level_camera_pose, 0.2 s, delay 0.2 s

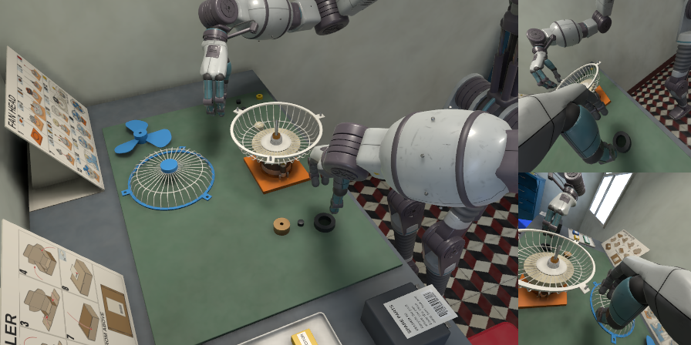R -122 681 1005, -1 98 -20, -18 -20 -96, 28, tips 21 34 153, 33 82 154, 9 83 154. L 142 725 714, 0 100 1, 26 1 -97, 67, tips 21 -14 153, 33 -102 154, 9 -102 154. Base. Camera 844, -1 68 73, 100 2 0
R469670501499598480482480404028t500500500i500500500m500500500 L535681428500600501526501403067t500500500i500500500m500500500 B500500500

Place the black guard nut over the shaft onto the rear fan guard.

R470671501498598480482480404028 L535687428500600500524500403067
